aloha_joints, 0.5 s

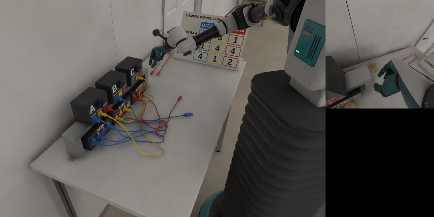R joints -22 68 96 22 -52 121, 422 -606 123, 44 13 -89, 13 -99 -8, 11, tips 15 28 124, 15 64 125, 7 43 75, -10 40 66, -21 39 60. Torso joints 452. Base. Camera 626 520 722, -18 -77 -62, -97 22 1
[-0.387, 1.181, 1.681, 0.392, -0.903, 2.110, 0.11, 0.015, 0.028, 0.124, 0.015, 0.064, 0.125, 0.007, 0.043, 0.075, -0.010, 0.040, 0.066, -0.021, 0.039, 0.060, 0.452, 0.000, 0.000, 0.000]

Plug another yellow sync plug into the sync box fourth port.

[-0.378, 1.175, 1.682, 0.388, -0.911, 2.103, 0.11, 0.015, 0.028, 0.124, 0.015, 0.065, 0.125, 0.007, 0.043, 0.075, -0.010, 0.040, 0.066, -0.021, 0.039, 0.060, 0.452, -0.043, -0.063, 0.089]
